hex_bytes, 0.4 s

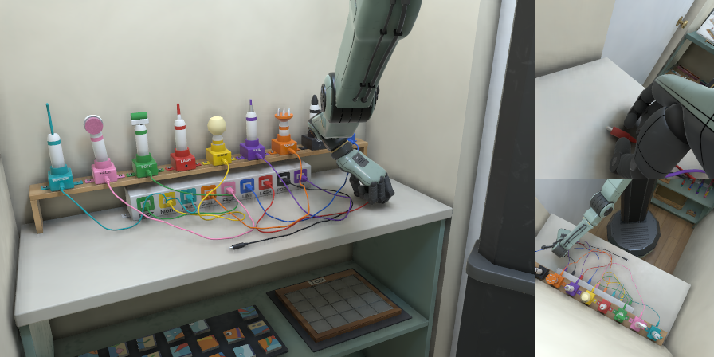R 288 531 1230, 17 97 17, 73 0 -69, 7, tips 22 37 129, 24 76 131, 8 52 90, -13 48 79. Base. Camera 533, -1 35 94, 100 2 0

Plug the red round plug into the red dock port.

7E37FD863800800800EEE800800800800800800800800800800800800800800800
